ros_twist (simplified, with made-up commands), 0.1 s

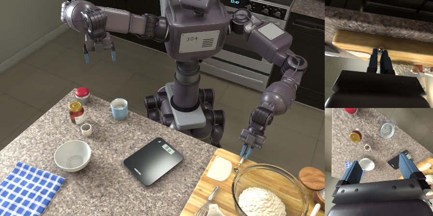R 396 -496 1268, 0 0 -100, 0 100 0, 94. L 776 46 972, 43 -43 -80, 71 71 0, 11. Camera 1520 -473 2044, -70 15 -70, 20 98 1

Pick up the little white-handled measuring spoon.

right_twist: {linear: {x: 0.000, y: 0.000, z: 0.000}, angular: {x: 0.00, y: 0.00, z: 0.00}}
right_gripper: {position: 0.094}
left_twist: {linear: {x: 0.000, y: -0.001, z: 0.000}, angular: {x: 0.00, y: 0.00, z: 0.00}}
left_gripper: {position: 0.024}
